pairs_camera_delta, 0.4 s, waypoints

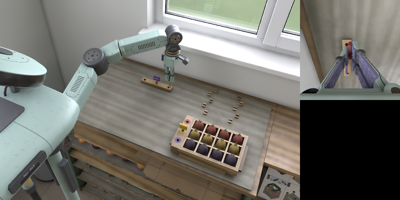R 103 -113 1402, -1 71 70, -44 63 -64, 7. Base. Camera 1014, 0 -71 -70

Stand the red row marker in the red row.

position x=+44 y=+89 z=-128 rotation rx=-0.1 ry=-0.1 rz=+0.0 grip=-7
